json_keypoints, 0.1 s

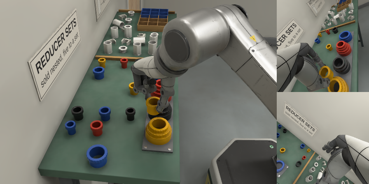R 557 -44 315, 0 0 -100, 100 0 0, 104, tips 9 -10 133, 25 112 135, 7 113 135, -11 113 131. L 606 287 96, 1 0 -100, -57 82 -1, 18, tips 15 -26 134, 17 -74 135, 7 -48 69, -11 -45 61. Camera 631 741 469, 2 -79 -61, -100 -2 0
{"right": {"points": [557.4, -43.6, 434.7, 495.3, -43.8, 314.8, 619.0, -43.7, 314.5], "thumb": [8.8, -10.0, 133.1], "index": [24.9, 112.2, 134.9], "middle": [6.5, 112.7, 135.3], "ring": [-11.4, 113.1, 131.4]}, "left": {"points": [604.6, 287.7, 216.4, 594.7, 303.0, 96.3, 616.5, 271.7, 96.5], "thumb": [14.6, -26.4, 133.8], "index": [16.7, -74.2, 135.0], "middle": [7.1, -47.5, 69.2], "ring": [-10.8, -45.1, 61.5]}}

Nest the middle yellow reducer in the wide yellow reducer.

{"right": {"points": [557.7, -44.2, 434.5, 495.6, -44.2, 314.6, 619.3, -44.3, 314.3]}, "left": {"points": [592.8, 310.0, 208.3, 586.1, 319.6, 88.3, 599.4, 300.4, 88.3], "thumb": [16.6, -52.5, 125.7], "index": [20.2, -49.3, 127.1], "middle": [7.1, -48.5, 68.2], "ring": [-10.8, -45.9, 60.2]}}
